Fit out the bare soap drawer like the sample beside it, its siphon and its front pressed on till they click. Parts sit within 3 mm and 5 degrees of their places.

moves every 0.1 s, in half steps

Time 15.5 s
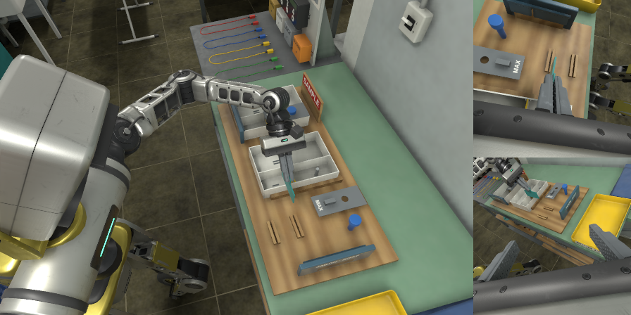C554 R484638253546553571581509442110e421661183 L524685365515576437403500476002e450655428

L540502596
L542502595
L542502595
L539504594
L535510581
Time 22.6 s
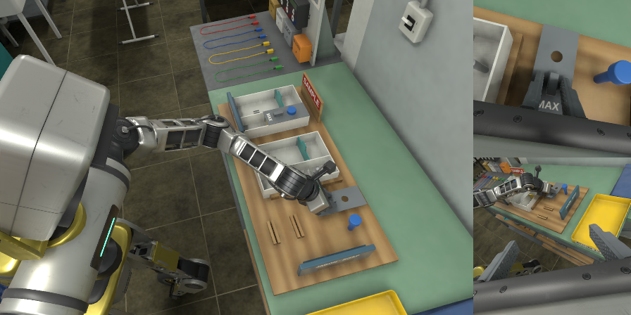C554 R484638253546553571581509442110e421661183 L555712359560578515524500403027e470675401

hold
hold
hold
L500498500
L500490500
L501476502
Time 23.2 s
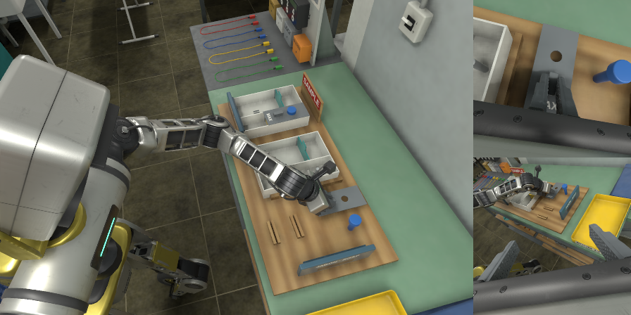C554 R484638253546553571581509442110e421661183 L555711359560578515524500403013e470675401

L501454502
L497436503
L485432522
L467442545
L451468566
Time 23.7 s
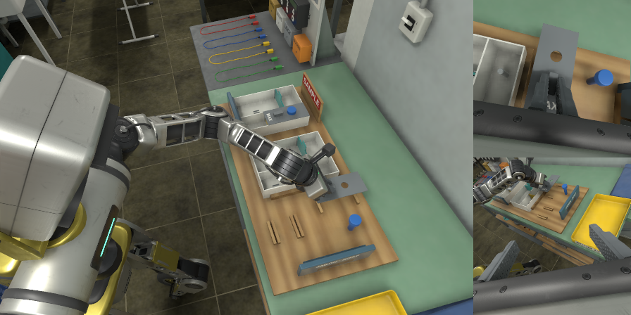C554 R484638253546553571581509442110e421661183 L552696364560578515524500403013e470670406

L442496577
L445512572
L455514560
L472512540
L483510523
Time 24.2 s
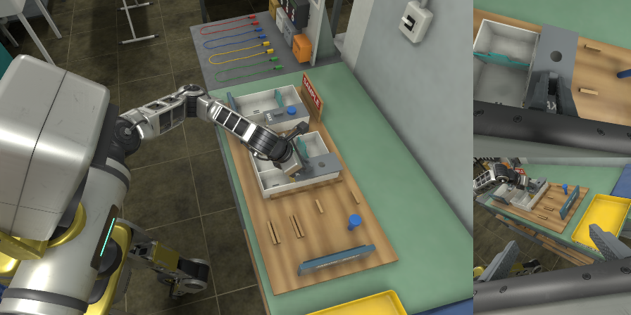C554 R484638253546553571581509442110e421661183 L539697381560578515524500403013e454664422

L493506511
hold
L500500500
hold
L500500500
L500506500
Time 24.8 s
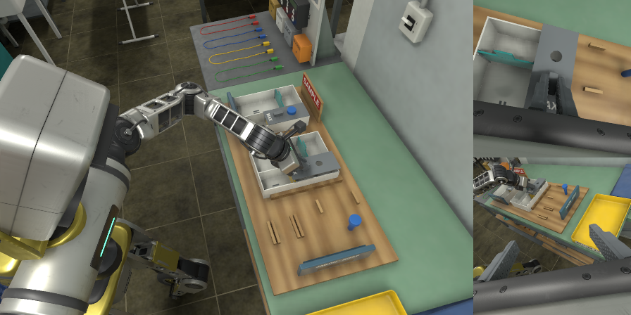C554 R484638253546553571581509442110e421661183 L538698382560578515524500403013e453663423

L500512500
L500516500
L500514500
L500514500
L500512500
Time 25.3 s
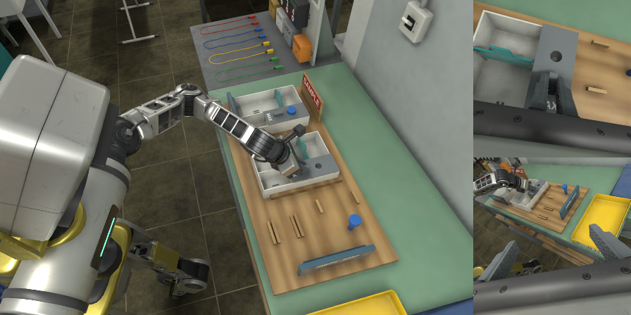C554 R484638253546553571581509442110e421661183 L538702383560578515524500403013e452664423

hold
L500502500
hold
hold
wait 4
L500502500500500500515
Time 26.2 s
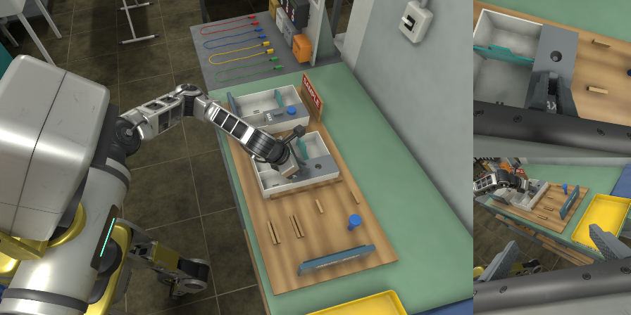C554 R484638253546553571581509442110e421661183 L538702383560578515524500403013e452664423

hold
hold
hold
L500498500
L500490500
L502476499500500500508
